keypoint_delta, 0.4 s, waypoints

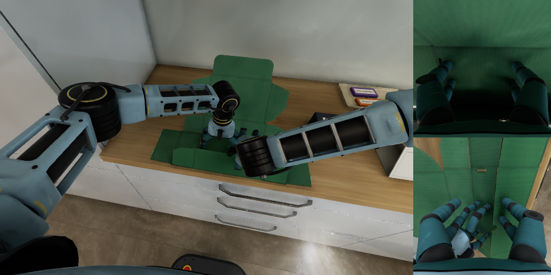R 121 484 321, 11 80 59, -15 60 -78, 68, tips 19 -44 131, 19 41 132, -19 39 131, -19 -43 131. L 47 549 385, 0 100 0, 98 0 -19, 102, tips 18 59 131, 19 -59 131, -19 -60 131, -19 59 131. Base. Head 10 53. Camera 564, 0 80 61, 100 0 0

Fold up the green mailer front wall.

R489507441499499498501496506t500500500i500501499m500497500r500500500 L498509500496499501504499499t500500501i500501500m500503500r500495501 B500500500
